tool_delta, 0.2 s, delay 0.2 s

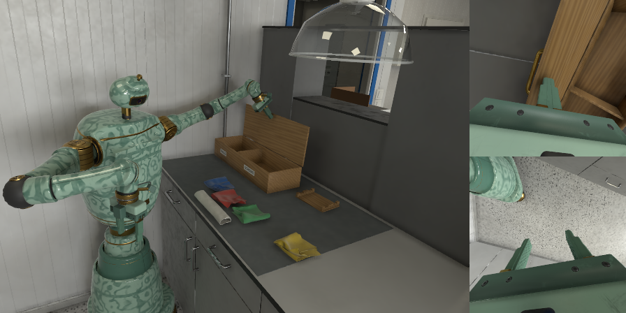R -302 604 896, 0 100 1, 87 1 -50, 68. L 229 428 1873, 59 80 13, -65 56 -51, 0. Base. Camera 1644, 2 34 94, 100 -5 0

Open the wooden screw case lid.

R500500500 L500492507503500500500 B500500500
